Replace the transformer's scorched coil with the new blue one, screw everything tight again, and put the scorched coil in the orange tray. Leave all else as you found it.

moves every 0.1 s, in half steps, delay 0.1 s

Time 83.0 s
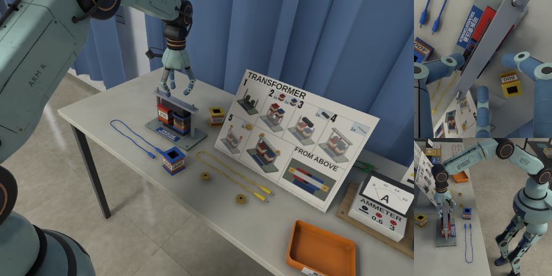C540 R479614446497600496563505578055t500464646i531518647m469518646e447523373

R502520499
R502540499500498500500
R502544499
R500532500
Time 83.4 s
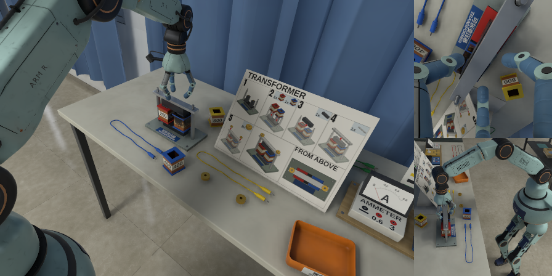C540 R479618446497600496562505578055t500464646i531518647m469518646e448525374

R500518500
hold
hold
hold
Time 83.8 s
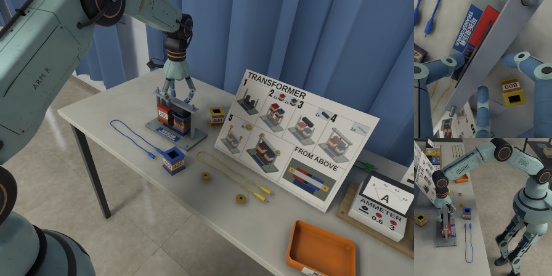C540 R479623446497600496562505578055t500464646i531518647m469518646e448527375

Rt500511500i490494500m510495500
hold
Rt500512500i489494500m510494500
Rt500508500i493496500m507496500
Rt500505498i494496497m505496498
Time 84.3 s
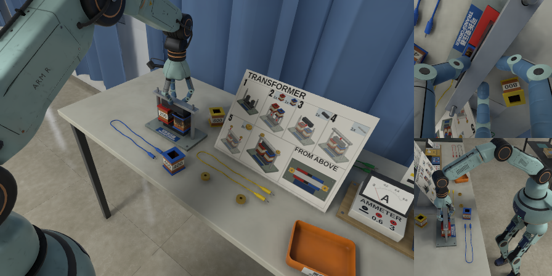C540 R479623446497600496562505578036t500474647i522513647m478513646e448527375

Rt500510494i487491492m512492493
Rt500515492i483488489m516489490
Ri487489492m513489492
R499492498t500518493i492488495m509489495
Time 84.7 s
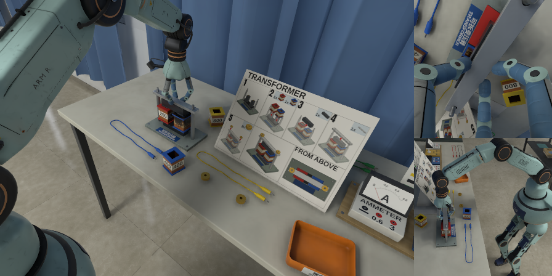C540 R479623446497600496562505578023t500475646i512512643m488512643e448527375

R499480498i496488497m505488497
R501464497i497488497m503488497
R502448495t500517493i491490494m508490494
R513446479
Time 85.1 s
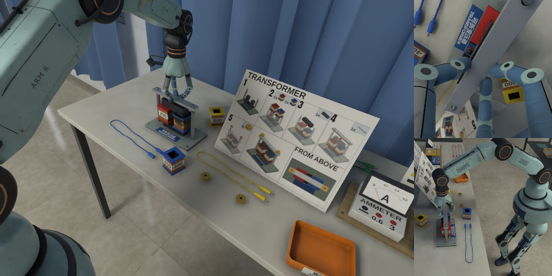C540 R479619446497600496562505578021t500475646i511511643m489511643e448525374

R530460450
R547482423
R557502405500498500500
R563516399
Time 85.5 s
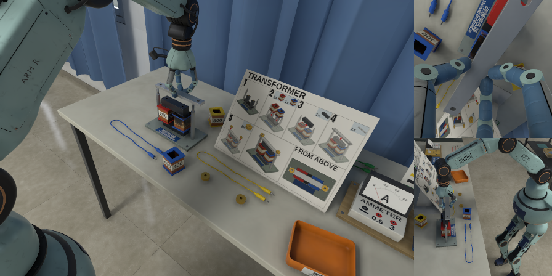C540 R485611436497600496562505578020t500475646i508511642m491511642e449516366

R563526399
R562536397
R561542399497498499500
R560548402
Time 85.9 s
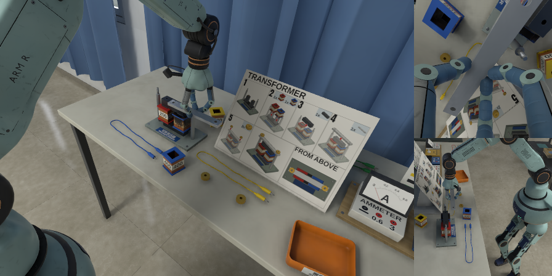C540 R499616414497600497561505579019t500475646i508511642m491511642e454509356

R559552405
R555558406
R553564411
R551572417
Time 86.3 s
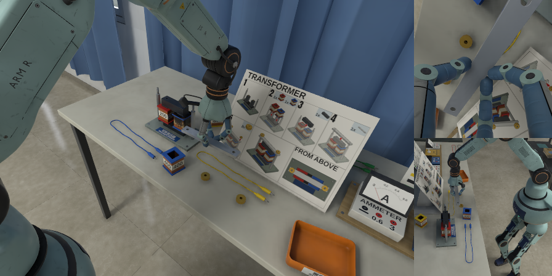C540 R511628393497600496561505579019t500475646i508511642m491511642e462510350

R546582425i495489495
R534582444
R520572470
R506554489
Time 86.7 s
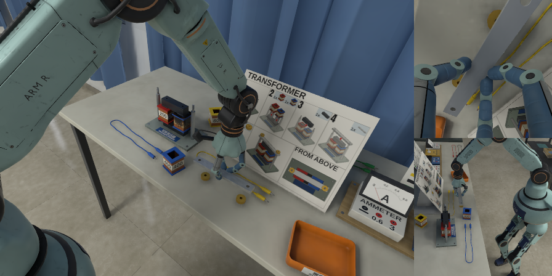C540 R521645377496600496560505579019t500475646i508511642m491511642e473517348

R501532497
R500514500
hold
hold
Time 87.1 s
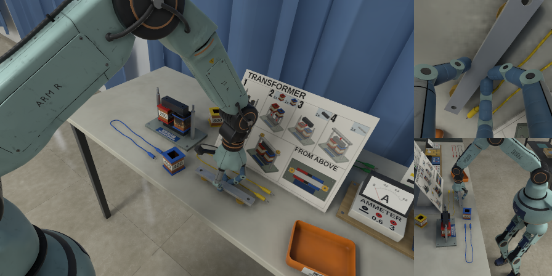C540 R522653375497600496561505579019t500475646i507511642m491511642e477522350

hold
Rt500509497i497495498m503495498
R500500500t500499500i499500500m501500500
R500498500t500498500i502501500m498501500
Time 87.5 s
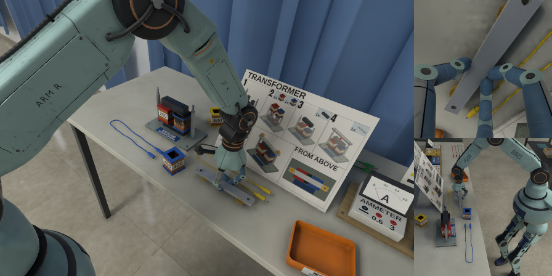C540 R522653375497600496560505579020t500474647i507511642m491511642e477522350

R500492500t500496500i504502500m496502500
R498474501t500490500i515506502m486505502
R494452507t500485500i522508504m479507504
R483430527502500499500t500491500i520506504
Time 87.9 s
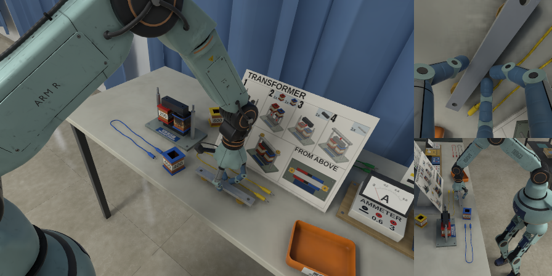C540 R522651375497600496561505579030t500469647i512514642m486514643e476521349

R470416546t500497500m488504502
R459414566i506501501
R454420579500502500500t500501500m497500501
R449430588502502499500i502500500m498500500
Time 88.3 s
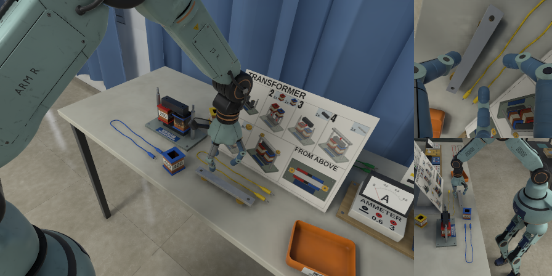C540 R516634384498600497561504579060t500460647i532520646m469520646e466511348

R445436594
R441442595503502501500m499500500
R440446598
R439454601
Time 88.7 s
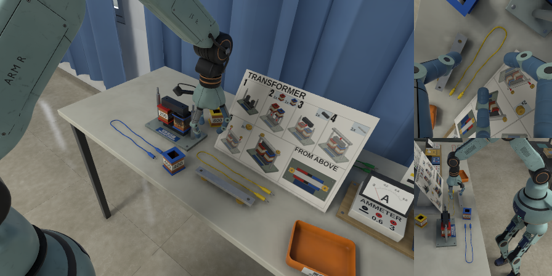C540 R503618407499600498562503578062t500460647i533520646m467519646e454507354

R439464601502500499500
R437472601
R436480604
R441500600503502501500
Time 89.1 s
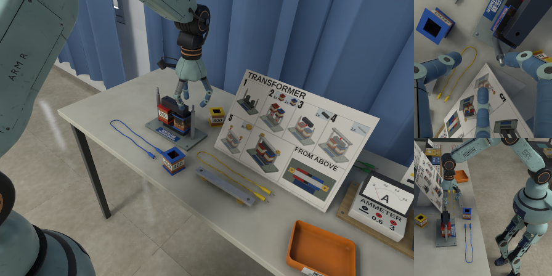C540 R491611427499600498562502578062t500460647i533520646m466519646e450510360

R448518590
R463536560502500499500
R480544530
R494530511
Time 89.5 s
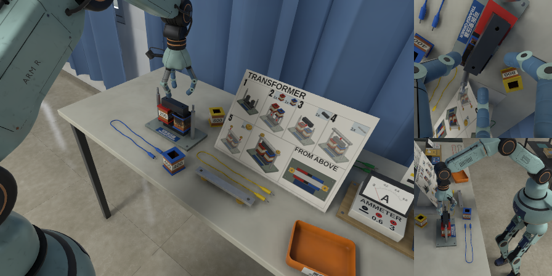C540 R480614445500600499563501578062t500460647i533520646m466519646e446520371

hold
hold
R500500500502500499500
R500500500
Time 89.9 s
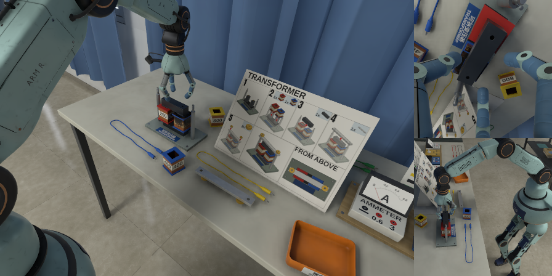C540 R479618446500600499563501578062t500460647i533520646m466519646e446522372

hold
R502502499
R502512499
R500524500
